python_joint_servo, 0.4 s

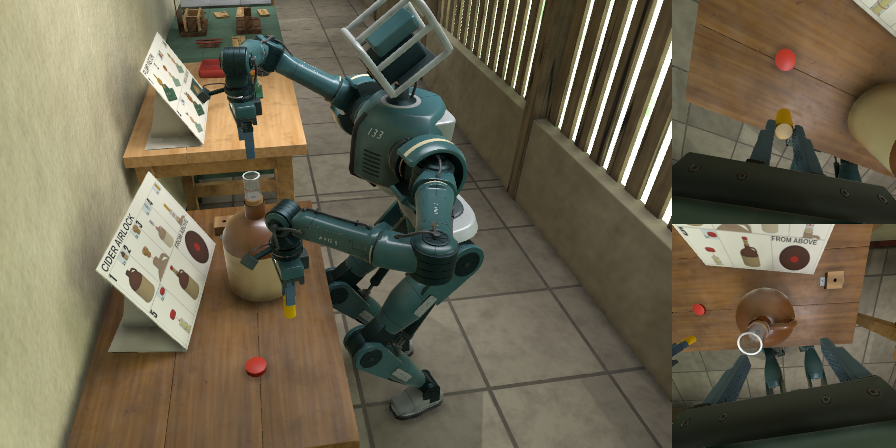R joints 121 17 -89 83 -61 103 -110, 427 -35 398, -1 0 -100, 0 -100 0, 95. L joints 97 67 -94 111 93 -91 45, 421 308 192, 2 0 -100, 0 -100 0, 24. Torso joints 260. Base. Camera 595 1160 1006, -26 -77 -58, -95 32 -1
right.servo_j([2.104, 0.296, -1.548, 1.446, -1.073, 1.802, -1.923])
right.gripper.move(0.095)
left.servo_j([1.696, 1.162, -1.639, 1.945, 1.624, -1.583, 0.782])
left.gripper.move(0.024)
torso.move(0.260)
base.move(0.000, 0.000, 0.000)

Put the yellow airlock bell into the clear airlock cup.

right.servo_j([2.112, 0.609, -1.596, 1.697, -1.082, 1.794, -2.000])
right.gripper.move(0.110)
left.servo_j([1.827, 0.999, -1.556, 1.917, 1.772, -1.729, 0.935])
left.gripper.move(0.000)
torso.move(0.261)
